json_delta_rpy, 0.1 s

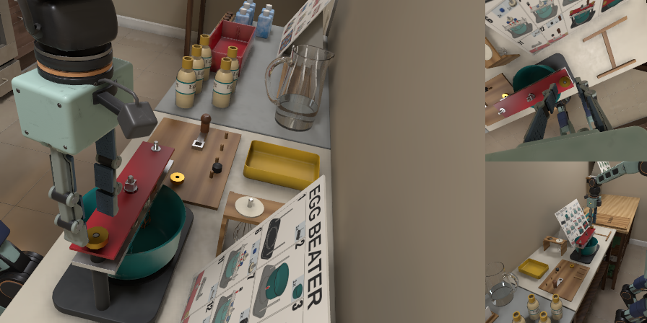R 498 -134 1029, 1 -1 -100, -22 -98 1, 44. Base. Camera 672 -449 1380, -3 81 -59, 98 15 15

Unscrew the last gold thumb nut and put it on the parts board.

{"arm": {"position": {"x": 0.6, "y": 0.7, "z": -3.2}, "rotation": {"roll": 0.0, "pitch": 0.0, "yaw": -0.6}}}
